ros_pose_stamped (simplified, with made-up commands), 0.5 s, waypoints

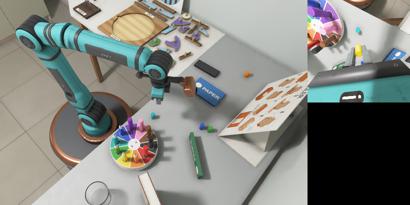R 497 13 180, 1 1 -100, -25 97 0, 20. Base. Camera 704 -513 1027, -22 50 -84, 92 39 -1
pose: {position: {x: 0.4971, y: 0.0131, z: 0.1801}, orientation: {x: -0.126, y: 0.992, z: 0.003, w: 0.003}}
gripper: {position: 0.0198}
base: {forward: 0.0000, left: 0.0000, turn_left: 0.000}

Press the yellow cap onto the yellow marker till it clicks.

pose: {position: {x: 0.4615, y: -0.1956, z: 0.1826}, orientation: {x: -0.030, y: 1.000, z: 0.002, w: -0.001}}
gripper: {position: 0.0000}
base: {forward: 0.0000, left: -0.0001, turn_left: 0.000}
